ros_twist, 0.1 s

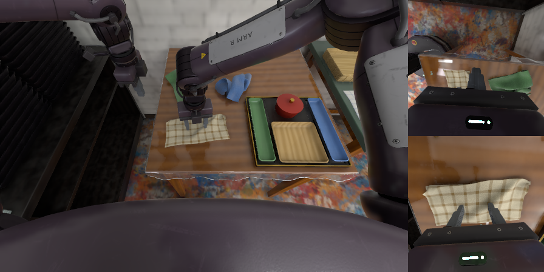R 466 30 729, 0 0 -100, 14 -99 0, 56. L 530 218 841, 0 0 -100, 100 -1 0, 0. Base. Head 0 60. Camera 123 1 1248, 50 0 -87, 0 -100 0

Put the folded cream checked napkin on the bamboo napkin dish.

right_twist: {linear: {x: 0.000, y: 0.004, z: -0.029}, angular: {x: 0.00, y: 0.00, z: 0.00}}
right_gripper: {position: 0.056}
left_twist: {linear: {x: 0.001, y: 0.004, z: 0.001}, angular: {x: 0.00, y: 0.00, z: 0.00}}
left_gripper: {position: 0.000}
cmd_vel: {linear: {x: 0.000, y: 0.000}, angular: {z: 0.00}}
head: {pan: 0.00, tilt: 0.00}
